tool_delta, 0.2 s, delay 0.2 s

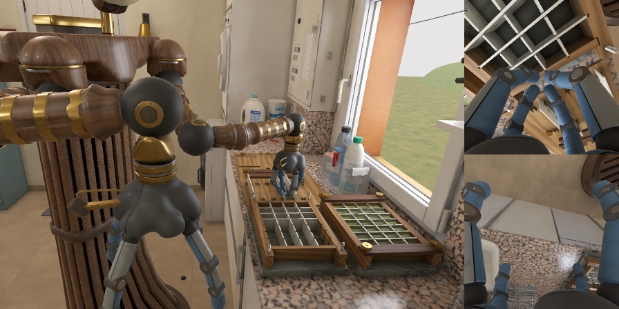R -104 374 411, 0 100 0, 45 0 89, 195, tips 0 -110 179, 109 0 179, 0 109 179, -109 0 179. L 242 569 1109, -1 100 0, -97 -1 -26, 18, tips 0 19 178, 19 0 179, 0 -19 178, -19 0 179. Base. Camera 697, 1 35 94, 100 -4 0

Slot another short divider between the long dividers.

R501499500500500500500r500500500 L403453493500499564500t500500500i500500500m500500500r500500500 B500500500
